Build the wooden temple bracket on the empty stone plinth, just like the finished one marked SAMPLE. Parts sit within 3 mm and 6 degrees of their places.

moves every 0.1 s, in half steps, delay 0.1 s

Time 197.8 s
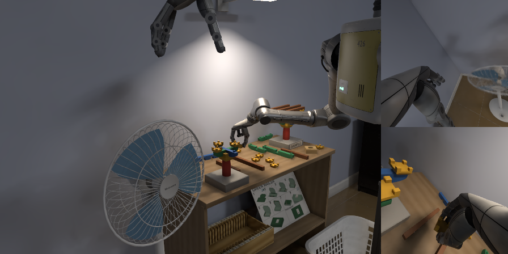C515 R557618616498600502417498556028t515526634i526571635m507570636r489545561e666578585 L499496407500600500600500498104t509510633i525388635m506387635r489387631e592448346

R476432468499460502500t502522494e491446563
R474434462499460502500t502522494
R471440454498462499500t502522494
R471446447498462499500t501522494
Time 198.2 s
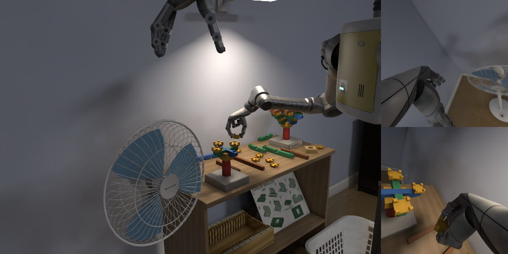C515 R552604609498600502405497530028t515526634i526571635m507570636r489547560e665567597 L499497407500600500600500498104t509510633i525388635m506387635r489387631e592448346

R470456440498460499500t501522494
R471468434497460501500t501522494
R472478430499460502500t501522494
R475488425499462502500t501522494
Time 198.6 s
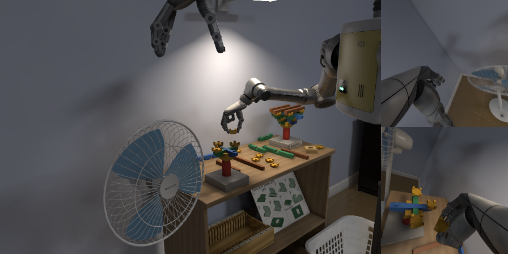C515 R546595597499600501400499501028t515526634i526571635m507570636r489547560e658559606 L499497407500600500600500498104t509510633i525388635m506387635r489387631e592448346

R479496422497462501500t501522494
R486504421498460499500t501522494
R494510423500460500500t501522494
R502516425499462502500t501522494
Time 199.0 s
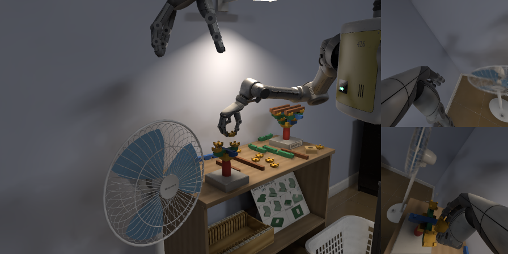C515 R541595581499600501404499473028t515526634i526571635m507570636r489547560e650556610 L499496407500600500600500498104t509510633i525388635m506387635r489387631e592448346

R507520432497464501500t501522494e480506499
R514524445497468501500t501522494
R514524460497476501500t501522494
R511524479500484500500t501522494
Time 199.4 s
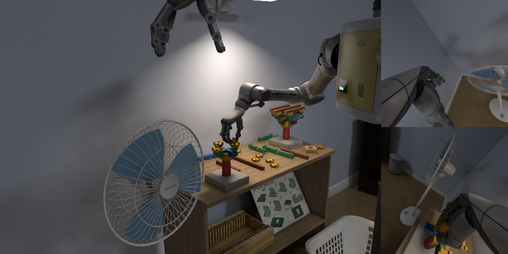C515 R542599567498600500414498449028t515526634i526571635m507570636r489547560e646557610 L499496406500600500600500498104t509510633i525388635m506387635r489387631e592448346

R505518489500490500500t501522494
Rt501522494
R503502499t501522494
Rt501522494
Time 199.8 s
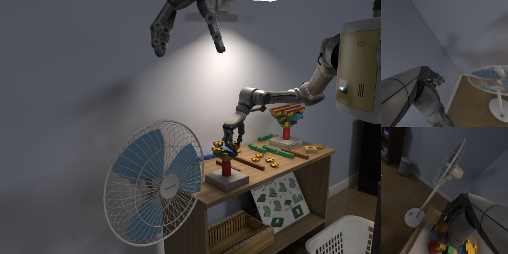C515 R544603564498600500419498442028t515526634i526571635m507570636r489547560e646557610 L499496406500600500600500498104t509510633i525388635m506387635r489387631e592448346

Rt501522494
Rt501522494
Rt501522494
Rt501522494
Rt501522494
R500502500t501522494
R498508499501496503500t501522494
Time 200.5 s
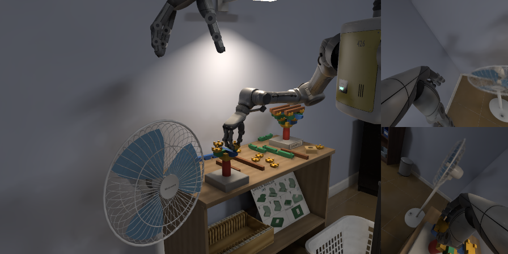C515 R544603564498600500419498442028t515526634i526571635m507570636r489547560e646557610 L499497406500600500600500498104t509510633i525388635m506387635r489387631e592448346

R498512499503496504500t501522494
R499512497501498503500t501522494
R501508498t501522494
R503506499t501522494m500489496
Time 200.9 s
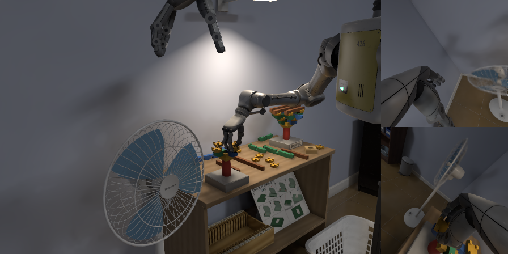C515 R543606564497600500420497440028t515526634i526571635m507570636r489547560e646558610 L499497406500600500600500498104t509510633i525388635m506387635r489387631e592448346

R504504500t501522494
R503504499t501522494
R503504499t501522494
Rt501522494
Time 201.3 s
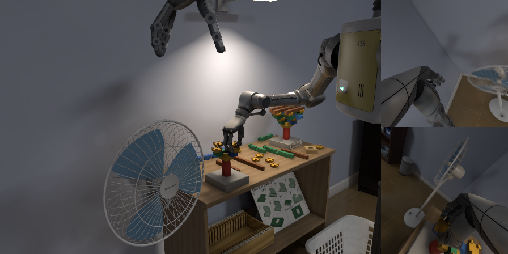C515 R543607564497600500420497440028t515526634i526571635m507571636r489547560e646559609 L499496406500600500600500498104t509510633i525388635m506387635r489387631e592448346

Rt501522494
Rt501522494
Rt501522494
Rt500511498i499495499m500494498
Rt500499500i500499500m500499500
Ri500501500m500501500
hold
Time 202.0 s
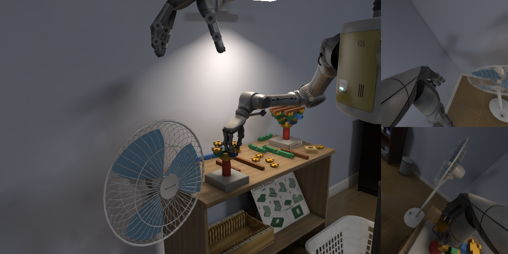C515 R543607564497600500420497440030t514525634i526571636m508571636r489547560e646559609 L499497406500600500600500498104t509510633i525388635m506387635r489387631e592448346

Rt500501500i500501500m500501500
Rt500499500i500501500m500501500
Rt499496500i500506500m500505500
Rt499495500i500507500m500508500r500498505
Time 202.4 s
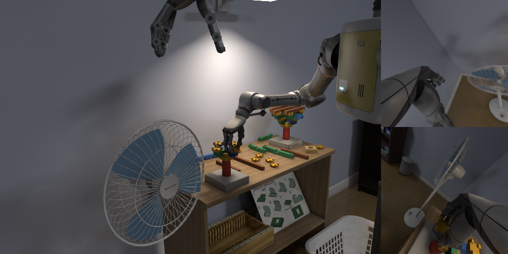C515 R543607564497600500420497440033t514523634i526573636m508573636r489547560e646559609 L499497406500600500600500498104t509510633i525388635m506387635r489387631e592448346

Rt500497500
Rt500501500m499503499r500499506
Rr500499506
Rr500499505
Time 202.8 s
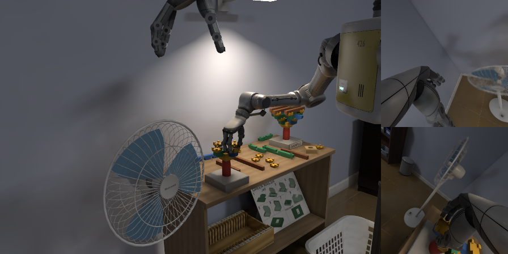C515 R543608564497600500420497440044t513520634i526579636m507580636r489545566e646559609 L499497406500600500600500498104t509510633i525388635m506387635r489387631e592448346

R502492501
R504480502r500499502
R506468505500504500500
R507462513500510500500
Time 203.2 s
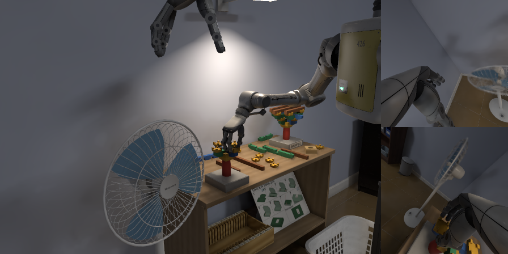C515 R543606564497600500420497440042t514521634i526580636m507580635r489544571e646558610 L499497406500600500600500498104t509510633i525388635m506387635r489387631e592448346

R507462526500520500500
R510470543500530500500
R514480556500538500500
R517484564500540500500e538514483
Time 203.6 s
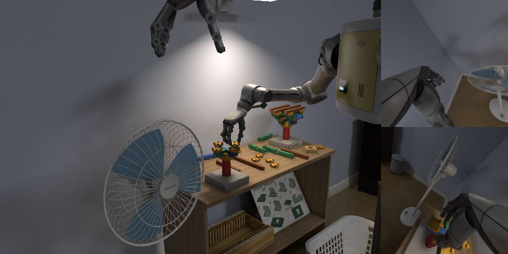C515 R544599570497600500412497452042t514521634i526580636m507580635r489543571e650555611 L499497406500600500600500498104t509510633i525388635m506387635r489387631e592448345

R518486567500542500500
R518488567503544499500
R520490566503544499500
R520490566503542499500
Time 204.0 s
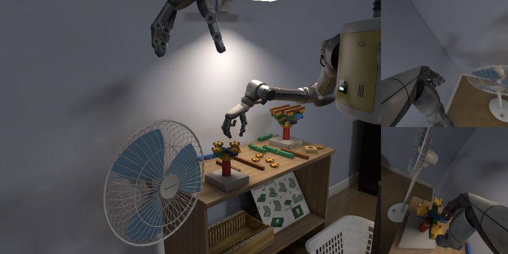C515 R548596584497600501402498481042t514521634i526580636m507580635r489543571e659558607 L499496407500600500600500498104t509510633i525388635m506387635r489387631e592448346

R522492567500542500500
R525494566500544500500
R529496566501544498500
R530498564503544499500
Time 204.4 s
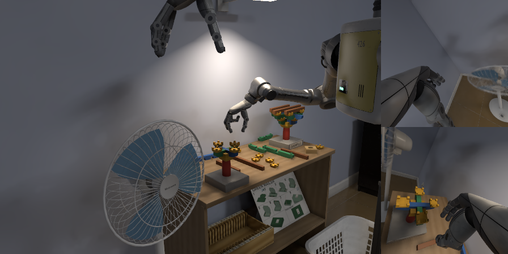C515 R552594598498600501401498512042t514521634i526580636m507580635r489543571e665561603 L499497407500600500600500498104t509510633i525388635m506387635r489387631e592448346

R533500564503542499500
R534500562500542500500
R537500561500544500500
R540502558501544498500
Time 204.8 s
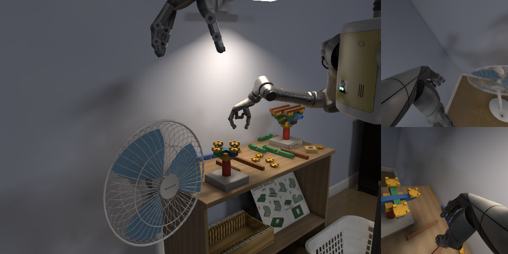C515 R559594612499600501409498542042t514521634i526580636m507580635r489543571e669564598 L499496406500600500600500498104t509510633i525388635m506387635r489387631e592448346

R543504557501544498500
R544504556501544498500
R546504555503542499500
R546504555503542499500
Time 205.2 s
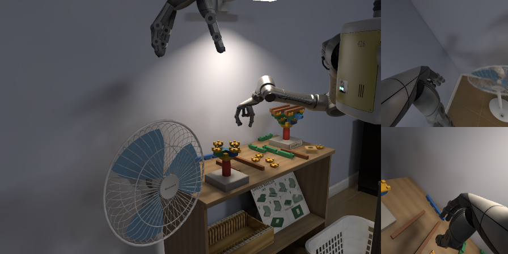C515 R567595624500600501428499569042t514521634i526580636m507580635r489543571e670568594 L499496407500600500600500498104t509510633i525388635m506387635r489387631e592448346

R549506554500544500500
R550506552500544500500
R552510548501544498500
R550512548501542498500
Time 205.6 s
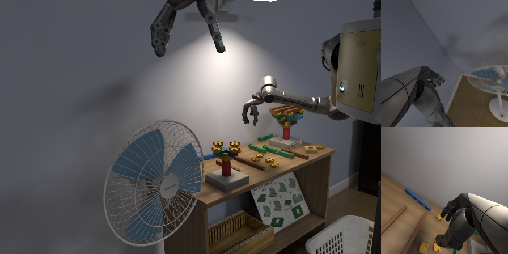C515 R577596636499600501453499588042t514521634i526580636m507580635r489543571e671572590 L499496407500600500600500498104t509510633i525388635m506387635r489387631e592448346

R551516546501542498500
R552520544501544498500
R553524542500544500500
R552528539500542500500e490514488
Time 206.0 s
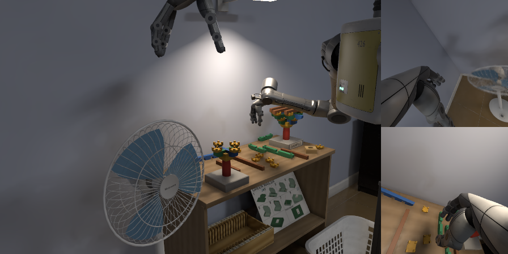C515 R588599646500600501483499598042t514521634i526580636m507580635r489543571e670575586 L499496407500600500600500498104t509510633i525388635m506387635r489387631e592448346

R553532538501542498500e488512489
R552536535501544498500e484516487
R549540531500544500500
R547542531500542500500
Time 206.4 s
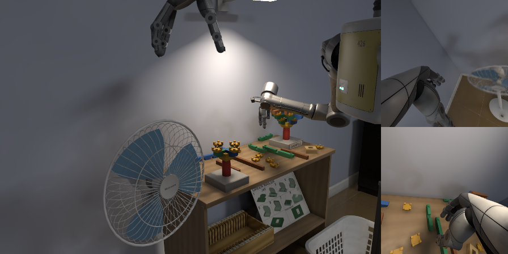C515 R599606655500600500514500599042t514521634i526580636m507580635r489543571e668578584 L499496407500600500600500498104t509510633i525388635m506387635r489387631e592448346

R546546528501544498500
R546548525501544498500
R544550524500542500500
R538554522500542500500
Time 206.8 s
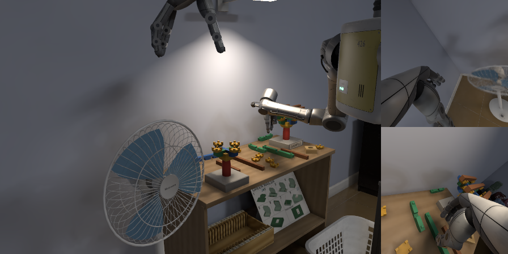C515 R609616661500600500545500589042t514521634i526580636m507580635r489543571e663582581 L499496407500600500600500498104t509510633i525388635m506387635r489387631e592448346

R535558520501544498500e462512499
R530562515501542498500e459510502
R521558511500538500500e457510501
R514552507500532500500e460508500
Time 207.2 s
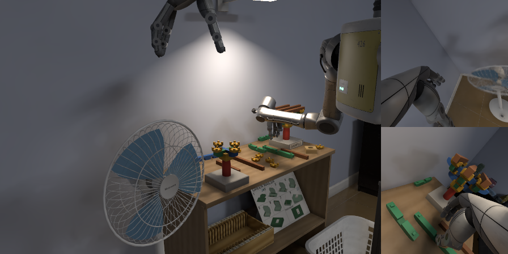C515 R616628666500600499570500571042t514521634i526580636m507580635r489543571e655585580 L499496407500600500600500498104t509510633i525388635m506387635r489387631e592448346

R510542503503524499500
R506538501503514499500
R504528500500506500500
hold
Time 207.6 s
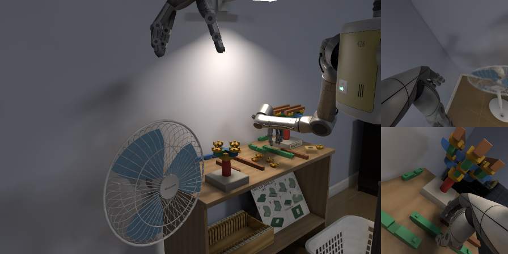C515 R618638667500600500582500557042t514521634i526580636m507580635r489543571e649586580 L499497407500600500600500498104t509510633i525388635m506387635r489387631e592448346

hold
hold
R501506498500502500500t501504500i499496500m500497500
R499514497t501506500i499494500m500495500
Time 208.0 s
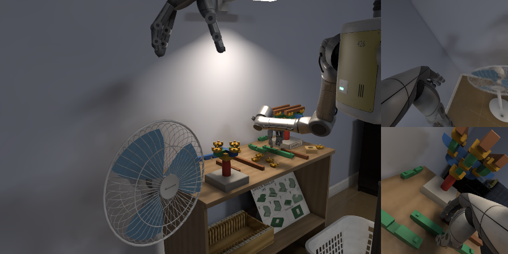C515 R618640667500600500582500557042t514521634i526580636m507580635r489543571e648586580 L499496407500600500600500498104t509510633i525388635m506387635r489387631e592448346

R499522497
R501528498t500501500i500499500m501500500
R501532498t500506498i500497499m500498499r500500499
R501530498t500501500i500499500m500499500r500501500
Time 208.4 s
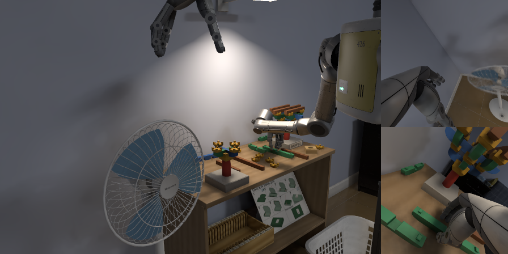C515 R618646667500600499583500556032t515526634i525574636m507576635r489543571e646587580 L499496407500600500600500498104t509510633i525388635m506387635r489387631e592448346

R501520498t500502500i500499500
R501510498t500506499i500497499m500498499r500500498
Rt501512497i500493498m500494498r500500497
Rt500498500i500501500m500499500r500500501
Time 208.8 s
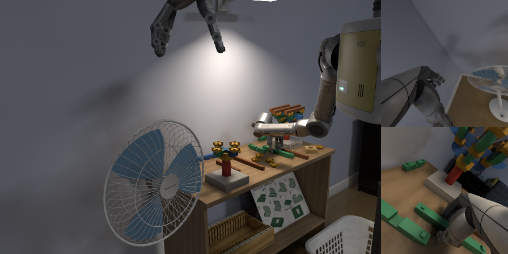C515 R618650667500600499583500556024t516532633i525571635m507573634r489544570e645587579 L499496407500600500600500498104t509510633i525388635m506387635r489387631e592448346

R503498499r500500502
Rt498492502m500503502
Rt500499501i500500501m500500501
Rt501504500i500497500m500496500
Rt501506500i500496500m500495500
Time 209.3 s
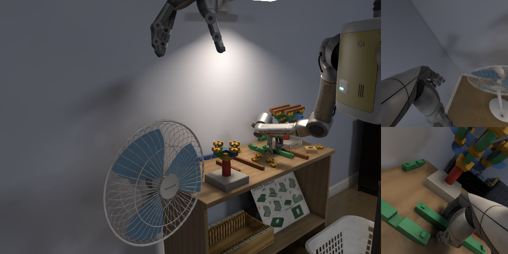C515 R618650667500600499583500556028t515528634i525573635m507573635r489544571e645587579 L499496407500600500600500498104t509510633i525388635m506387635r489387631e592448346

Rt501505500i500495500m500495500
Ri500496500m500495500
Rt501503500i500495500m500495500
Rt500501500i500495500m500499500
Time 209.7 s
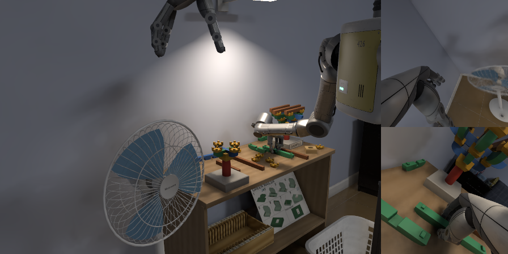C515 R618650667500600499583500556017t516534634i525568635m507567635r489544571e645587579 L499496407500600500600500498104t509510633i525388635m506387635r489387631e592448346

Rt500499500i500495500m500501500
Rt501508498i500497499m500496498r500500499
Rt502517495i499495498m500492497r500500497
R501496498t503524492i498492497m499489496
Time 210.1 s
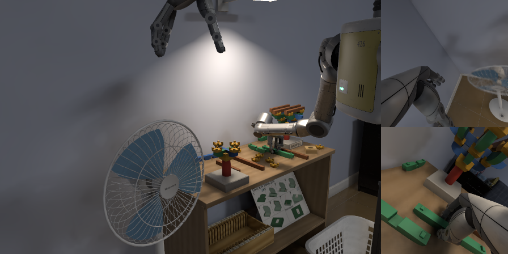C515 R618650667500600499583500556015t516533634i526564636m507566635r489544571e645587579 L499496407500600500600500498104t509510633i525388635m506387635r489387631e592448346

R501484498t502521492i498491496r500500497
R503470499t502521493i498489496m499489496r500500497
R503466499t502520493m500489495r500500497
R501470498t502520493r500500497
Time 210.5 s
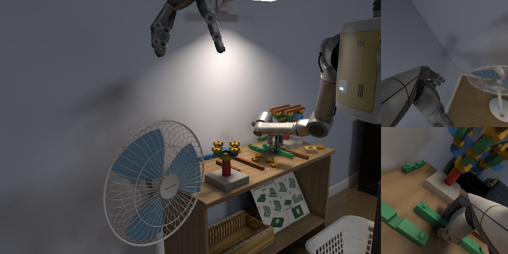C515 R618647667500600499583500556012t516536634i525565635m506565636r489544567e645587579 L499496407500600500600500498104t509510633i525388635m506387635r489387631e592448346

R501482498t502521493r500501497
Rt502521493r500501497
Rt502521493r500501497
Rt502521493
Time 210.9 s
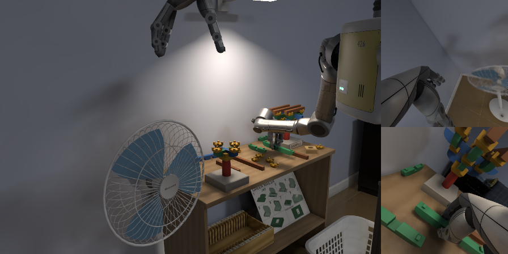C515 R618643667500600500583500556012t516536634i525565635m507565635r489545563e646587579 L499496407500600500600500498104t509510633i525388635m506387635r489387631e592448346

Rt502521493r500501498
Rt502521493
Rt502521493r500501499
Rt502521493
R501494498t502521493
R494482495t502521493
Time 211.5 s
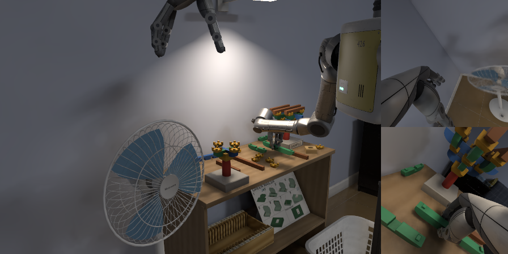C515 R618643667500600499583500556012t516536634i525565635m507565635r489546560e646587579 L499496407500600500600500498104t509510633i525388635m506387635r489387631e592448346

R485468490504502497500t502521493e498498504
R464456482505502494500t502521493
R444448474507500490500t502521493i499490497
R426446465510490489500t502521493
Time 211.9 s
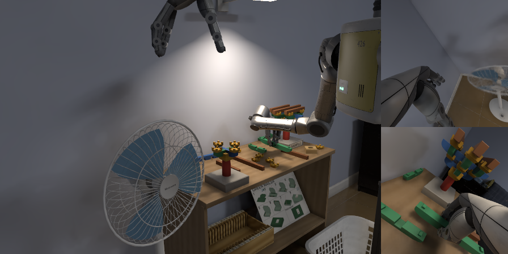C515 R612636665503600502583496555012t516536634i525565635m507565635r489546560e645587580 L500496407500600500600500498104t509510633i525388635m506387635r489387631e592448346

R415448460511478488500t502521493
R410450457510470485500t502521493
R410452457507468486500t502521493e476500504
R410452457506466487500t502521493e474496507
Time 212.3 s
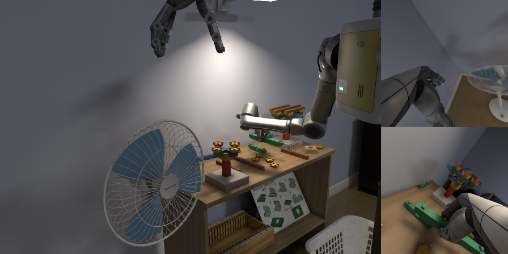C515 R594626657512599511572484567012t516536634i526565636m507565635r489546560e639588578 L499497407500600500600500498104t509510633i525388635m506387635r489387631e592448346

R410454457505466489500t502521493e470496507
R410456457503466490500t502521493m499489495e462496508
R410456457502466492500t502521493e460494509
R409452459501466494500t502521493e459490511
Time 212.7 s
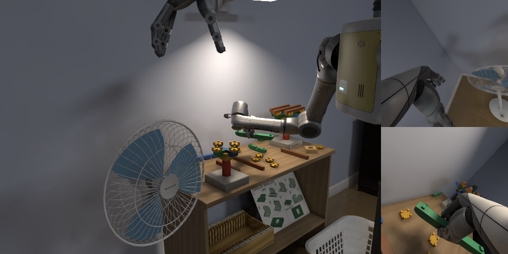C515 R575616648516597519551476582012t516536634i526565636m507565635r489546560e633588579 L499497407500600500600500498104t509510633i525388635m506387635r489387631e592448346

R412450458498466495500t502521493e458488512
R414448457496464496500t502521493e457488514
R417446456496464496500t502521493e458488512
R422446450494464499500t502521492e462490510
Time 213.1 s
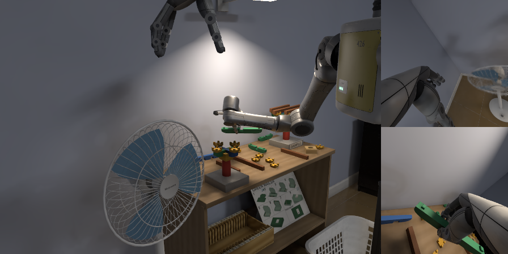C515 R556606639515596522528474593012t516536634i526565636m507565635r489546560e625585582 L499497406500600500600500498104t509510633i525388635m506387635r489387631e592448345

R432450439491462500500t502521492
R445460427491462500500t502521493
R456470418491464500500t502520493
R467480410491464500500t502520493
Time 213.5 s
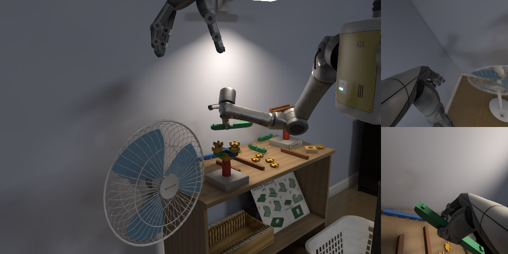C515 R542597625511597521501479598012t516536634i526565636m507565635r489546560e618584583 L499497407500600500600500498104t509510633i525388635m506387635r489387631e592449345

R474488409488464501500t502521493e501508485
R481492410488464501500t502521493e505508487
R485494410488464501500t502520493e504510484
R485496410487464500500t502521492i498490496e500512482
